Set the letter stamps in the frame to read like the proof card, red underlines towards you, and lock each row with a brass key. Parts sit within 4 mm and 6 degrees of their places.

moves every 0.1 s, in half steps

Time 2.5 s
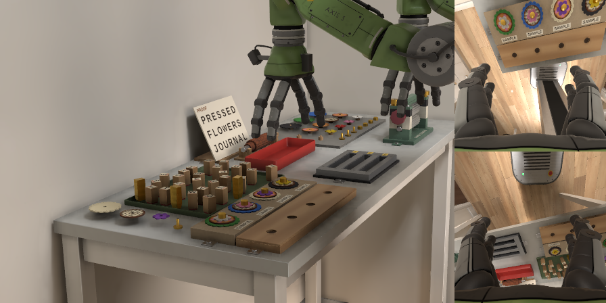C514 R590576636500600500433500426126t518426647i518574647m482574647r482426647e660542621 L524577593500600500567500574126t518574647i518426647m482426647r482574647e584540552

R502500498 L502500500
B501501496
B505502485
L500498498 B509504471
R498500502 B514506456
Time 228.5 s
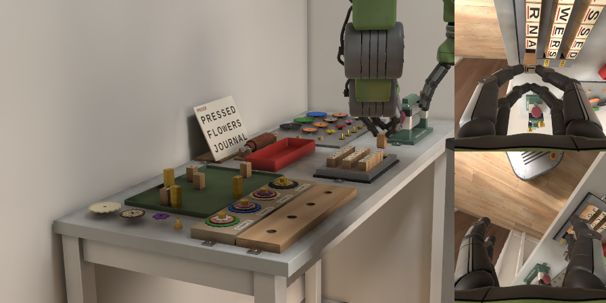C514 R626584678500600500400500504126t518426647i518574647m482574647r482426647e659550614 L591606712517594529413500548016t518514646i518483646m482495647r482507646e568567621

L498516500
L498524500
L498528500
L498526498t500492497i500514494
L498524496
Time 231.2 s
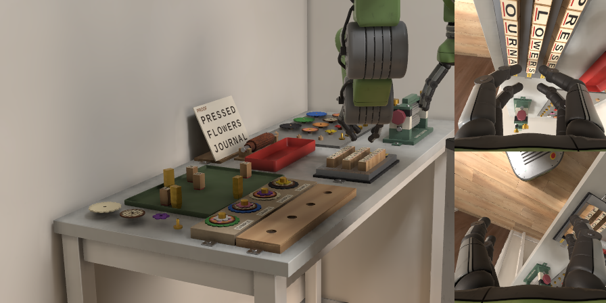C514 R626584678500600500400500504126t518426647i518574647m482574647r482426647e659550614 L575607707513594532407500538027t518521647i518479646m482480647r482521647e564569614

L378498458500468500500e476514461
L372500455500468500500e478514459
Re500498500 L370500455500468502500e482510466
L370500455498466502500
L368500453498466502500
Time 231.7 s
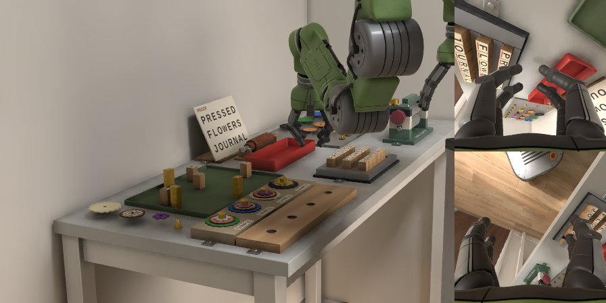C514 R625584678500600500400500504126t518426647i518574647m482574647r482426647e659550614 L541607696504594534400501509026t518521647i518479646m482480647r482521647e558572605

L368498453500466502500
L370500453500466502500
L368500453500466502500
L368500453500466502500
L368498455500466502500
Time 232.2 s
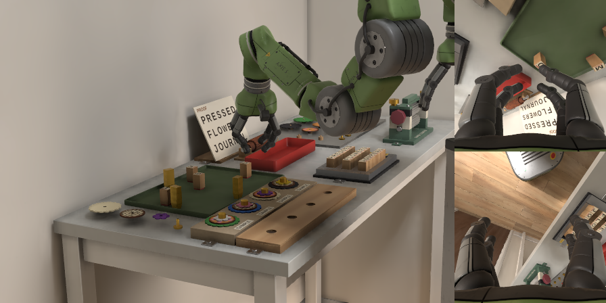C514 R625584678500600500400500504126t518426647i518574647m482574647r482426647e659550614 L506607684494594533402501479026t518521647i518479646m482480647r482521647e553571603

L368500453500466502500
L368498453500466502500
L370500453500466502500
L374500456500466502500
L384500459500468502500
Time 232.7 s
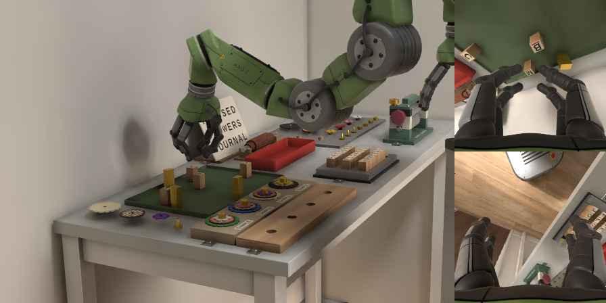C514 R625584678500600500400500504126t518426647i518574647m482574647r482426647e659550614 L472607673485594530413502451026t518521647i518479646m482480647r482521647e541569607

L405500465498474502500
L427498472500480504500
L458498483500488502500
L481498492500494502500
L494498497
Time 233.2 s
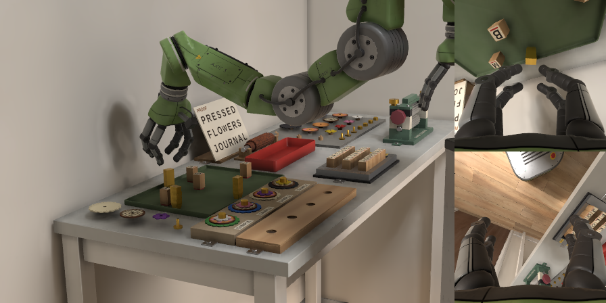C514 R625584678500600500400500504126t518426647i518574647m482574647r482426647e659550614 L458607668480594527420501440026t518521647i518479646m482480647r482521647e532566609

hold
hold
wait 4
L504498500
hold
hold
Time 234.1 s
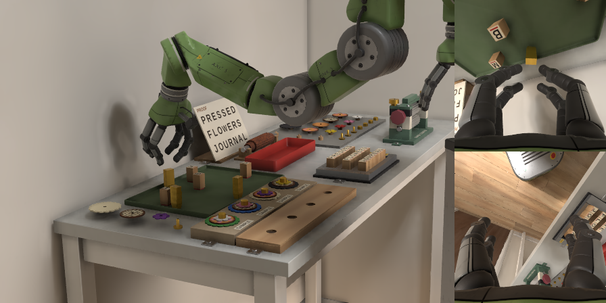C514 R625584678500600500400500504126t518426647i518574647m482574647r482426647e659550614 L458607668480594527420500440026t518521647i518479646m482480647r482521647e533567609

hold
L502508498
L502518500
L502524500
L500522500t500497500i500502501m500503500r500497500
L502516500t500495500i500504501m500505500r500494500
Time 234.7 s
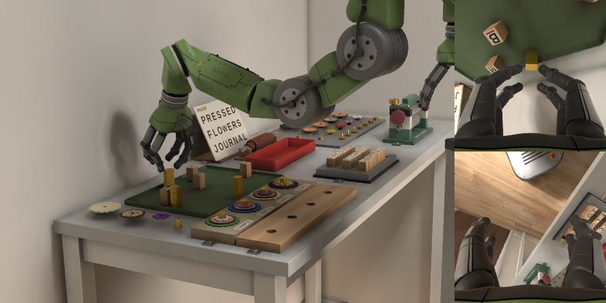C514 R625584678500600500400500504126t518426647i518574647m482574647r482426647e659550614 L458612668480594527420500440025t518520647i518479646m482480647r482520647e533568609

Lt500495500i500505500m500505500
L502500498t500495500i500506500m500505500r500494500
Lt500499500i500506500m500505500r500494500
Li500501500m500505500r500494500
Li500500499m500506500r500494500
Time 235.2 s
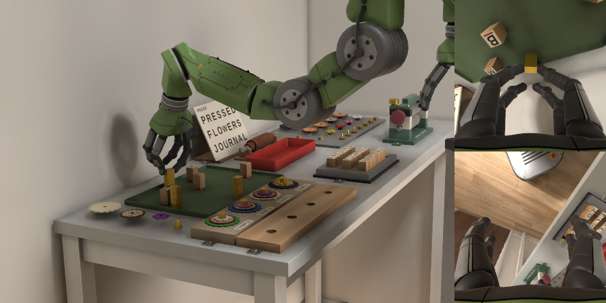C514 R625584678500600500400500504126t518426647i518574647m482574647r482426647e659550614 L458613668480594527420500440018t518517647i518484648m482488647r482511647e533568608

Lm500506500r500494500
Lm500506499r500494499
Lt500496499i500505499m500503499
Lt500491497i500513496m500509495r500490495
Lt500487494i500519492m500516491r500484491
L502492500t500485493i500521490m500518490r500482489
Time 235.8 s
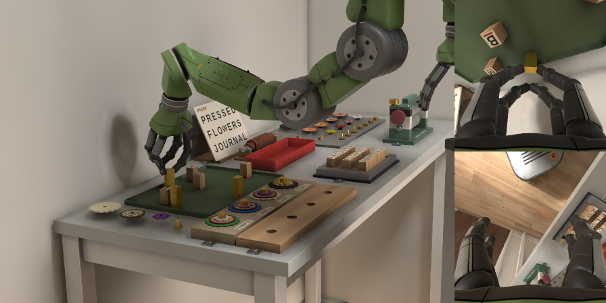C514 R625584678500600500400500504126t518426647i518574647m482574647r482426647e659550614 L458613668480594527420500440015t518515647i518484647m482494646r482505646e533568608

L502482500t500485494i500521491m500518491r500482490
L502462500
L506446501500502500500
L519436508500506500500e497490508
L538440516500510500500e507492509
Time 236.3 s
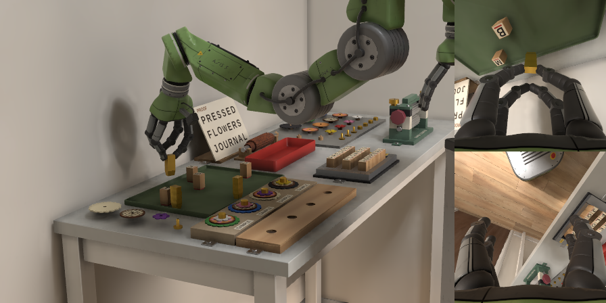C514 R625584678500600500400500504126t518426647i518574647m482574647r482426647e659550614 L460603669480594528419500442015t518515647i518485647m482494645r482504646e533566609

L565456531500518500500e521496506
L592476545500526500500e532502502
L613492555500532500500e542508501
L624498560500536498500e542510503
L628498563500536498500
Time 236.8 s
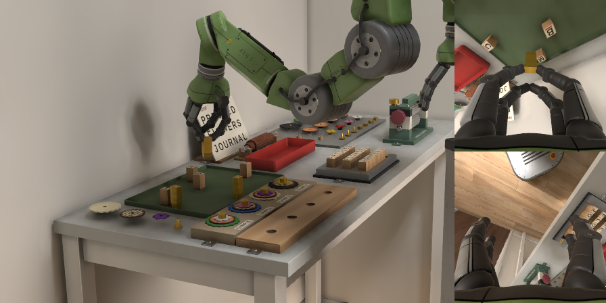C514 R625584678500600500400500504126t518426647i518574647m482574647r482426647e659550614 L484598681487594531407500462015t518515647i518485647m482494645r482504646e542567610

L628498565500536498500
L628498563500538498500
L628498563500538498500
L628498563500538500500
L630500563500538498500
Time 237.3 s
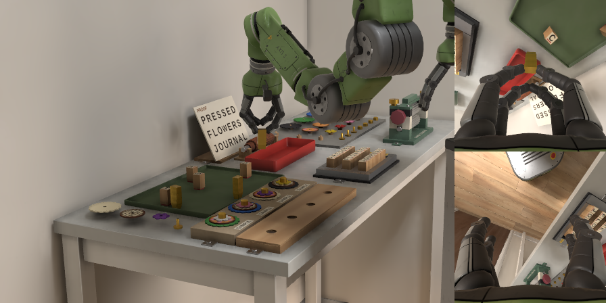C514 R625584678500600500400500504126t518426647i518574647m482574647r482426647e659550614 L518597698498594533400499494015t518515647i518485647m482494645r482504646e550567613

L630500563500536498500
L628498563500536498500
L628500561502538498500
L626502561502538498500
L622508558500536498500
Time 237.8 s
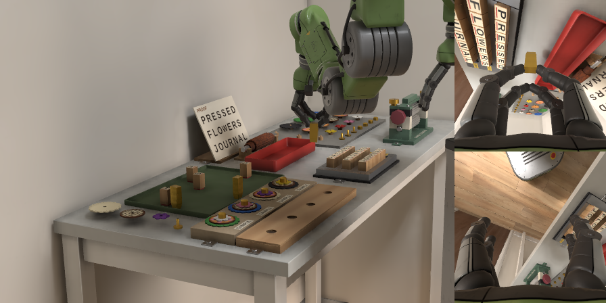C514 R625584678500600500400500504126t518426647i518574647m482574647r482426647e659550614 L552598714509594532404500528015t518515647i518485647m482494645r482504646e557565622

L617514555500532498500
L596518545502528498500
L571516534502522500500
L542510519502512500500
L521504508500506498500
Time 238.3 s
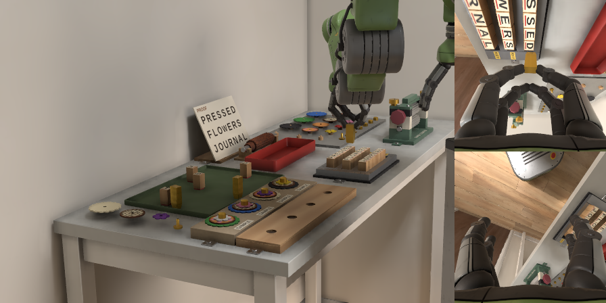C514 R626584678500600500400500504126t518426647i518574647m482574647r482426647e659550614 L574602724516594529412500548015t518515647i518485647m482494645r482504646e563563631

L508502501500502498500
hold
L498498498
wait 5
L498498498
hold
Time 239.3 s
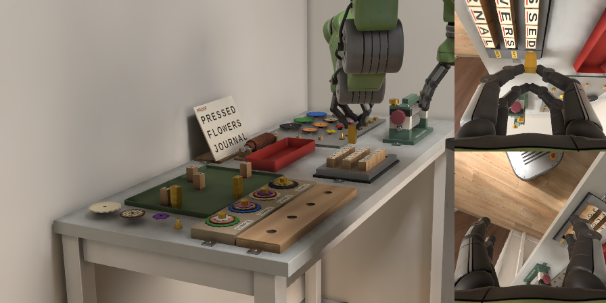C514 R626584678500600500400500504126t518426647i518574647m482574647r482426647e659550614 L575603725517594529413500549015t518515647i518485647m482494645r482504646e563562632

L498498498
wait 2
L500506496
L503514494
L502520496
L500522498
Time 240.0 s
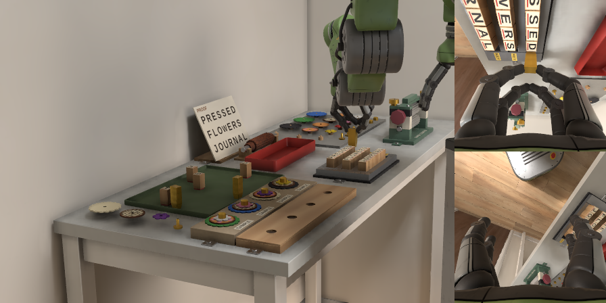C514 R626584678500600500400500504126t518426647i518574647m482574647r482426647e659550614 L575605725517594529413500549015t518515647i518485647m482494645r482504646e563563631

L500524498
L500522498
L500520498
L498516498
L498510498
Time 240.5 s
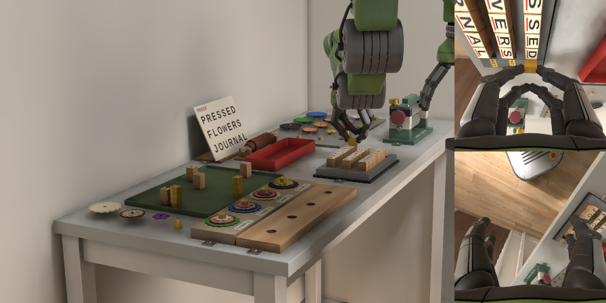C514 R626584678500600500400500504126t518426647i518574647m482574647r482426647e659550614 L575612725517594529413500549015t518515647i518485647m482494645r482504646e563565630

L500506498
hold
L500500498
hold
hold
L500500498t500489496i500516494m500514494r500487494
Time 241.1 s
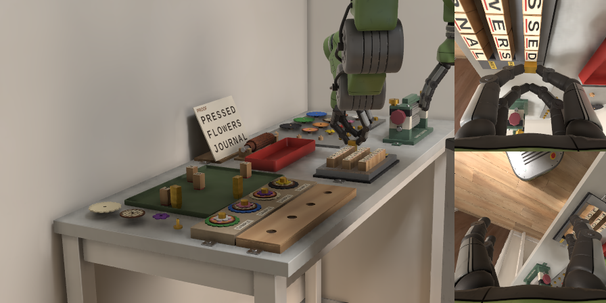C514 R626584678500600500400500504126t518426647i518574647m482574647r482426647e659550614 L575613725517594529413500549015t518515647i518485647m482494646r482504646e563565630

L500502498t500496499i500506498m500505498r500495498
Lt500501500i500499500m500499500r500501500
L500498498
L500494498t500501500i500498500m500498500r500501500
L498488498500498500500t500502500i500498500m500498500r500502500
